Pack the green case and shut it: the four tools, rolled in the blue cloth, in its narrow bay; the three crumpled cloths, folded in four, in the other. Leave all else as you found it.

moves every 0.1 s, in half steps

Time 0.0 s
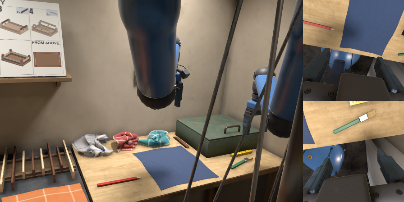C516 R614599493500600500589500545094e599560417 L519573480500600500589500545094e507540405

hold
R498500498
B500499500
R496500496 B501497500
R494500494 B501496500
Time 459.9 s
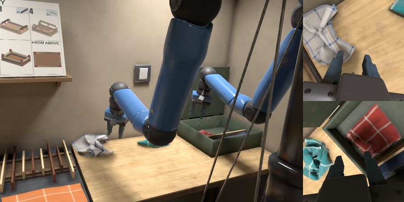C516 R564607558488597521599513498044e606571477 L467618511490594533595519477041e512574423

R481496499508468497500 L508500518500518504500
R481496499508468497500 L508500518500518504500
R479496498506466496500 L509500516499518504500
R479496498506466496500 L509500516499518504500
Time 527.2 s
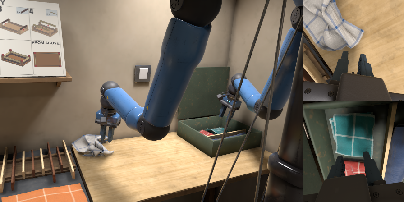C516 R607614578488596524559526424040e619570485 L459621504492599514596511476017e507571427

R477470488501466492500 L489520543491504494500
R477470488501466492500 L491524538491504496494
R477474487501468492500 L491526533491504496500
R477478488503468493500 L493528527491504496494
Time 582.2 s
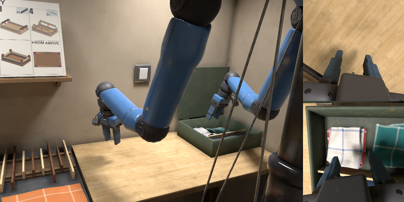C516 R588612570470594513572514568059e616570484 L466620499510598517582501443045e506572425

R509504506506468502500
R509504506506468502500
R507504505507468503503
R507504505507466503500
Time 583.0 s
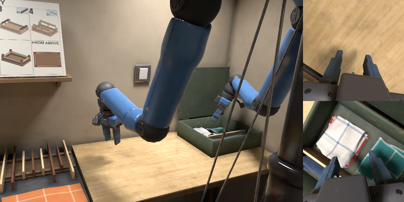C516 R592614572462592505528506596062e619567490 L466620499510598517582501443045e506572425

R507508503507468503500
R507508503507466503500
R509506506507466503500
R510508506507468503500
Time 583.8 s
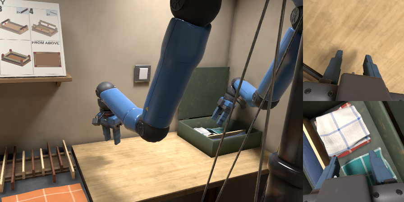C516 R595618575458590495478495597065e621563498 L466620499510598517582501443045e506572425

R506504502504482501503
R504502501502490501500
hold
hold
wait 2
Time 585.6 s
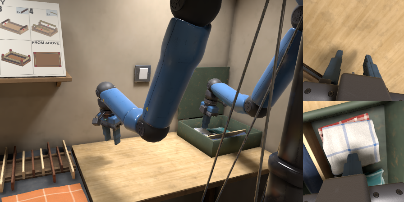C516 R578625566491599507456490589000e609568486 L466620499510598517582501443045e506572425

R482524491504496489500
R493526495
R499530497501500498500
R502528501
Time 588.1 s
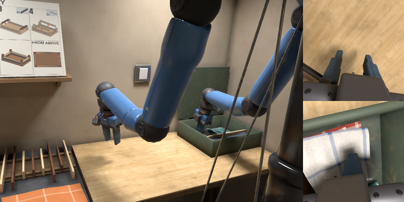C516 R573636571490598518455479587000e607568486 L466620499510598517582501443045e506572425

R497466507507500505500
R491464516510500506500
R489474522511500504500
R490494520507500503500
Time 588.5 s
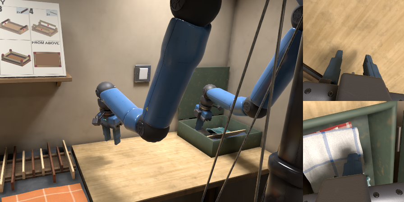C516 R571629574487596525456472585000e607568485 L466620499510598517582501443045e506572425

R492512514505500504500
R497522507
R499524502
R500520500
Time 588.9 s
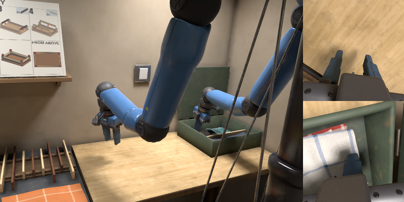C516 R570633576485595527457470585000e607568486 L466620499510598517582501443045e506572425

R501516498
R501512498
hold
R502490501
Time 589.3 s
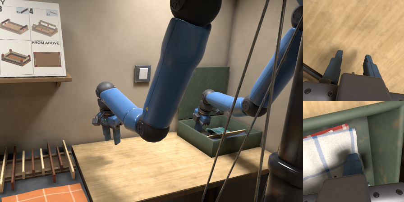C516 R570636576485595527457469585000e607568487 L466620499510598517582501443045e506572425

R504474500497500501510
R510462496494500504507
R515456495493500506515
R524460494488502508500
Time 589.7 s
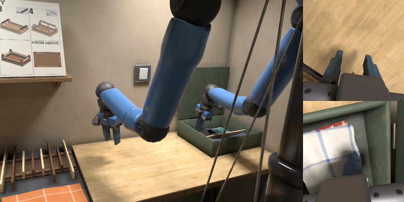C516 R572628576483596524457471586000e608568486 L466620499511598517582501443045e506572425

R535466494484504513531
R546470499483504517500
R552478499481504516540
R551484501481504516529
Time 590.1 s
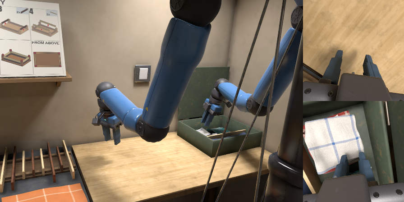C516 R582622575473595512463478590030e613567490 L466620499511598517582501443045e506572425

R551492501479506515527
R549496502476506516500
R545500505475506518507
R538500507481506516500
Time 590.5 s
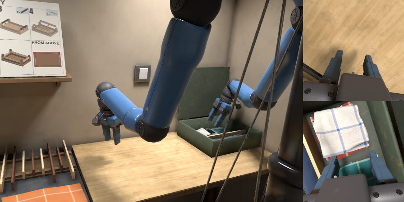C516 R593621576460592497469490595064e619563498 L466620499510598517582501443045e506572425

R530500506487504512500
R516500502493502508500
R504498500
hold
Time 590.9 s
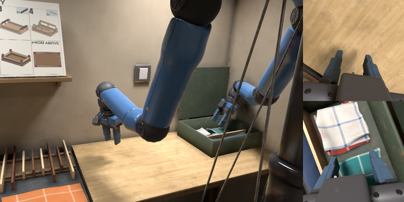C516 R597621577454589492472494596064e622560502 L466620499510598517582501443045e507572425

hold
R505500498501498492488
R513502499501496486470
R519504497504494480500
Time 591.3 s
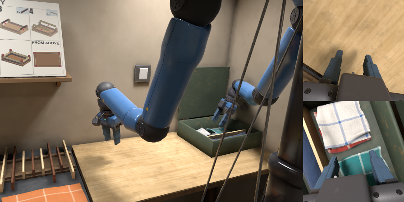C516 R598621576459591492470495595064e622560502 L466620499510598517582501443045e506572425

R524506494506490474460
R526508493505490472467
R528506494505492472472
R528508494507492473500
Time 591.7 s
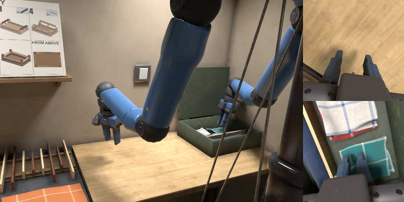C516 R604623575479598493463499593010e619562499 L466620499510598517582501443045e506572425

R530512495507490473496
R533520494505490472500 L504498501498494495500
R533524494504490474495 L507496503495488491500
R526524495503492477500 L509494504491482486500
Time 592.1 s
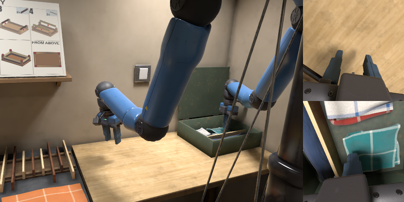C516 R611627574500600497456503590000e617564496 L467620500513598516585497447045e506571426

R519522497502494484500 L513492505488476482500
R512530498501498492500 L514490508488474480500
R507540499 L517490511490476481497
R504534500 L517488511488476480500
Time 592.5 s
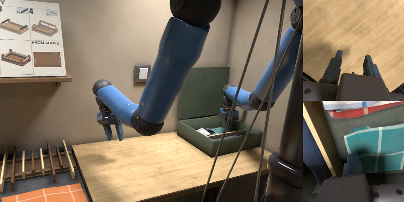C516 R614634573508600498455506589000e617564496 L470618501525596511591480465045e502569431

R502524501 L519486512488474480500
R500514500 L519486512488474482500
L519484512488476482500
R497478497 L518482514488476480500
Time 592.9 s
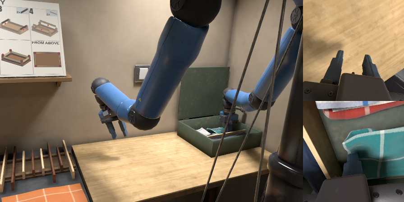C516 R614637573508600498455506589000e617563497 L474615504537593508592465485042e499566435

R491454494 L520482514488474480500
R484456491 L522482515488474480500
R475468486499500502500 L521482517490476481500
R463472479 L521482517490476481500
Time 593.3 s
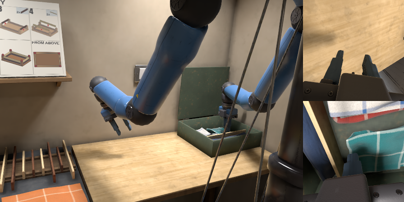C516 R611629571508600498455505589000e616565494 L479611508549587508587451507042e497564438

R452472474499500504500 L520480519488474480500
R448478473496500505500 L522478520488474480500
R445490470 L522478520488474480500
R442498466499500504500 L522478520488476480500
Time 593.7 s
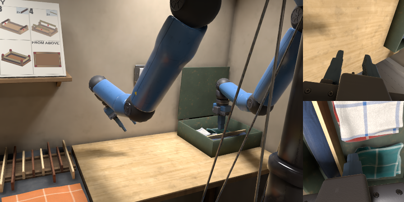C516 R599624565505600496454506589000e613567489 L484606512559580511575440528042e496562441

R441500464499500504500 L524478520488476480497
R448502464499500504500 L524476520490474483497
R454506469499500504500 L523474522490474483500
R468518477 L525474523488476480500
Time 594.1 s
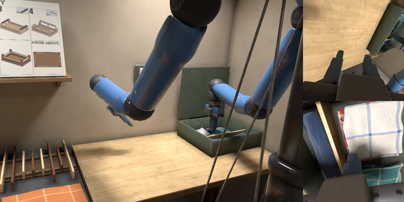C516 R587625558503600495454506589000e610569484 L489601517567572517558434547040e495561442

R482528486 L526470526488476480500
R491534494 L527466528488474480500
R499536497 L527466528488474480500
R500528500 L527464528488474480500
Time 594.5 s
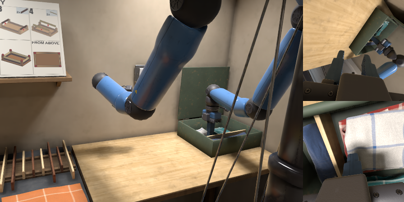C516 R585632556503600495454506589000e609570483 L495594523574563525537432563039e496561442

R500518500 L527462528490474481500
R500512500 L529462531490476481500
R500508500 L527462530490478483500
L517476517494486489500
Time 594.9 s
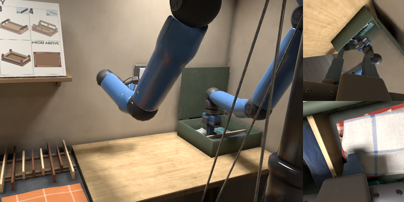C516 R585636556503600495454506589000e609570483 L501586530576555534515434574039e498562443

L507492505
hold
hold
R503480499501500503500 L511482515495488491500
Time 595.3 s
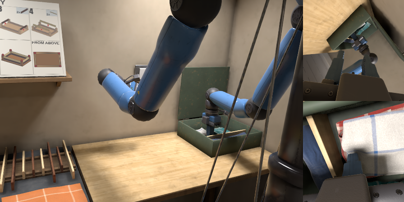C516 R585636556503600495454506589000e609570483 L502585531577554535512434574039e499562442

R502460501503500503500 L527464530490476483500
R504444501507500503500 L533458535488474480500
R508430501513500505510 L533460535488476480500
R514424497518500509508 L533460537490476481500
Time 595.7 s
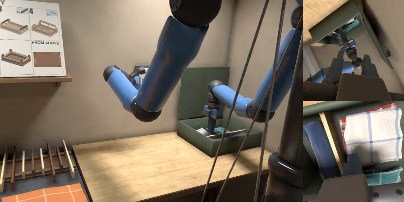C516 R586624556499600501454498589000e611571480 L509576538576547545489441580039e501563443

R521426491521500513513 L535462538490474483497
R527438485520500510500 L535462538488474480500
R537452478516500509511 L536464540488474480500
R545464468514500508500 L537468543488474480500
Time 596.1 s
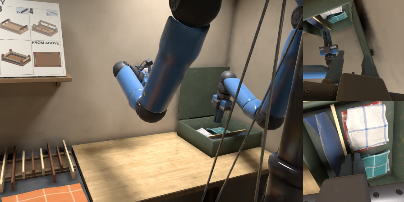C516 R592610553491598516455482587011e616575470 L516568547572540556465452580039e505563444

R552470461513498505517 L537470543490474481500
R555476453511498504500 L537472543490474481500
R558480448509500506505 L539474543488474480500
R556484447507500503500 L542476547488474480500
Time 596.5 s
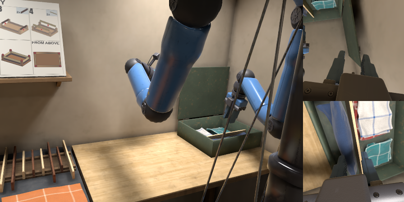C516 R604604543487596525455472585033e621577455 L525562557566535566443466575036e510563445

R551488447506500502505 L546478553490474483500
R548494444504500501500 L549480556488476482500
R546496445502500501500 L549482556488476480500
R538496453 L542486547491478484500
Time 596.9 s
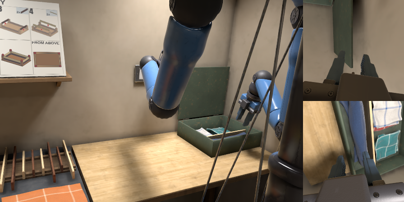C516 R615602531485595528456468584038e621578441 L535557570557533575426482565036e516561450

R527498464500500500500 L532490534494484489500
R514500480 L516494519498492495500
R504500495500500500503
hold
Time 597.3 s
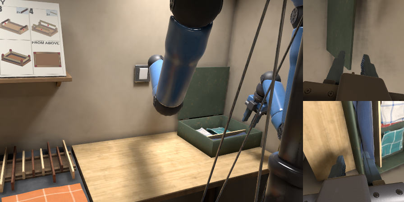C516 R619602526485595529456468584038e620577436 L540556574553532578420488559036e518560453

hold
hold
hold
hold
hold
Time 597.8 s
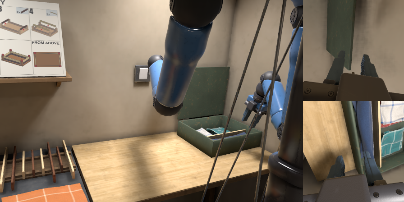C516 R619602526485595528456468584041e620577436 L540556574553532578421487559036e518560452

L507502503500502500500
L517504507500506500500
L522506511502508501500
L525508514502508501500
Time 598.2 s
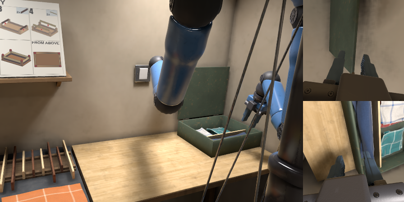C516 R619602526485595528456468584041e620577436 L543558576557532576423487563036e519559454

L525510519500506500500
L522510522
L516508519
L509504514502500501495
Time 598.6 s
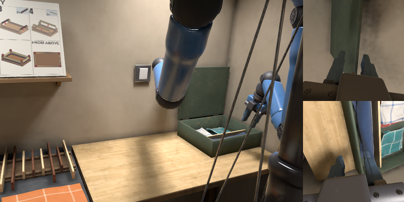C516 R619602526485595528456468584041e620577436 L548560581558532575425487564036e520556458

L507502503503500503500
L508500490503502503494
L510500480506506507500
L514500471509508510500
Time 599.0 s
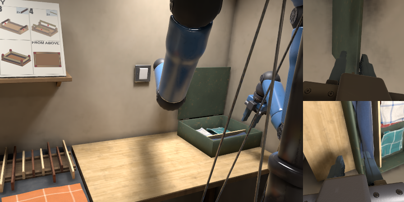C516 R619602526485595528456468584041e620577436 L550560578559531574427481566030e521557457

L519504464511508511500
L522506461512508513496
L524510456513510516500
L526512452515510517500
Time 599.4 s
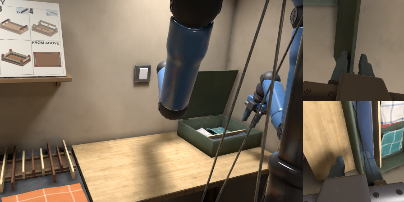C516 R619602526485595528456468584041e620577436 L555562569561531573435467568026e523562450

L526514452514510519500
L525516454514510519497
L521518459512508518500
L519520464511506515500
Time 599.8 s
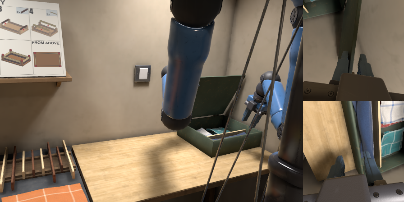C516 R619602526485595528456468584041e620577436 L560566559561532572445451568023e525568440

L516518470510506513500
L512512477507504509500
L504506489504502506500
hold
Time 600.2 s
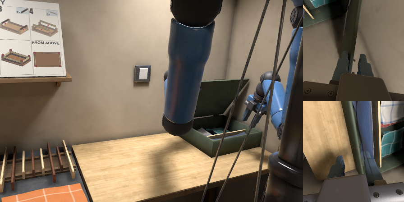C516 R619602526485595529456468584041e620577436 L562568555561533572451444567023e526570435

L500500500
hold
L500500500
L503506493503500503500
L509512482507502509497
L515518474510504513500
